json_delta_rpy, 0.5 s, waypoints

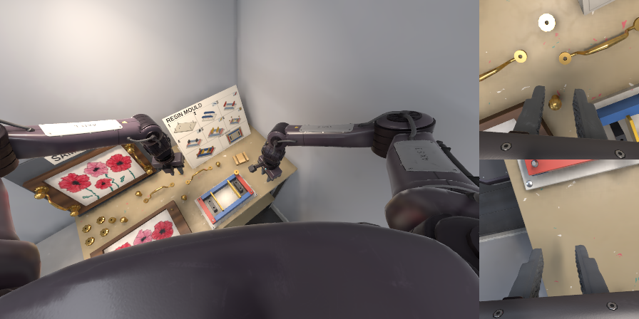R 435 -178 91, 0 0 -100, 92 39 0, 34. L 482 231 144, 0 0 -100, 0 -100 0, 30. Base. Camera 125 -8 791, 51 -7 -86, -13 -99 0

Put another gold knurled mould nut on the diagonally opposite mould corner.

{"right": {"position": {"x": 0.0, "y": -0.5, "z": 0.0}}, "left": {"position": {"x": 69.1, "y": 27.0, "z": -80.3}, "rotation": {"roll": -0.2, "pitch": -0.3, "yaw": 15.0}, "grip": 0.32}, "base": {"forward": -0.1, "left": -0.2, "turn_left": 0.0}}
